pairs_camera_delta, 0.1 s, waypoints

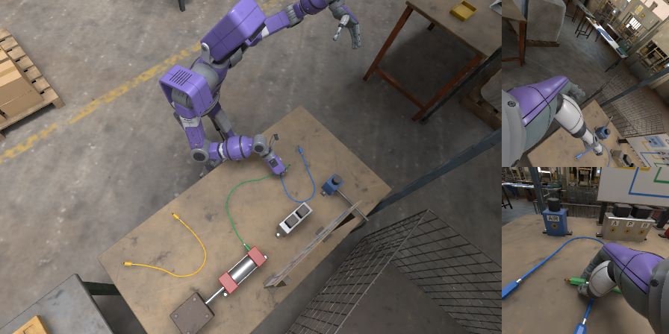R 169 6 1522, 37 17 91, 43 84 -33, 3, tips 15 33 124, 17 58 126, 7 44 70, -10 41 61. L 397 -519 1225, -11 99 6, -92 -8 -39, 96, tips 15 12 123, 21 -106 124, 4 -106 125, -13 -107 122. Base. Camera 1404, 6 -40 -92

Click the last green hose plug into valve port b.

R: position x=+1 y=-7 z=-16 rotation rx=+0.3 ry=+0.3 rz=-0.2 grip=-3 thumb thumb_x=+2 thumb_y=+16 thumb_z=-5 index index_x=+1 index_y=-16 index_z=-6 middle middle_x=+0 middle_y=+0 middle_z=-3 ring ring_x=+0 ring_y=+0 ring_z=-3 | L: position x=+0 y=+0 z=+0 rotation rx=+0.1 ry=+0.0 rz=+0.0 | base forward=+0 left=+1 turn_left=+0.0
